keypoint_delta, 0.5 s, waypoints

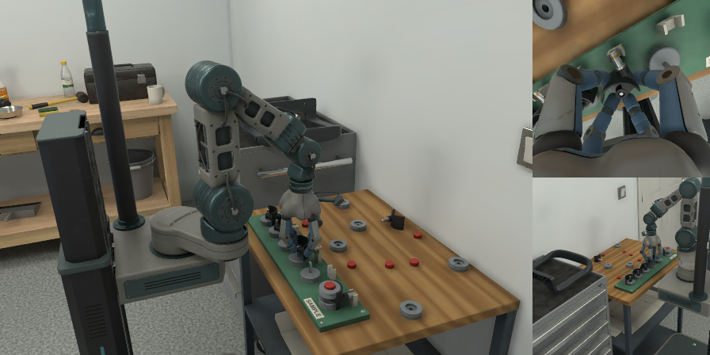R 63 642 1067, -5 100 -1, -79 -4 -61, 33, tips 0 -36 158, 37 0 159, 0 16 159, -16 0 159. Base. Camera 714, -1 39 92, 100 3 0

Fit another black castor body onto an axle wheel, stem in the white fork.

R500511500488499491512500509t500508498i488500497m500486493r512500494 B500500500
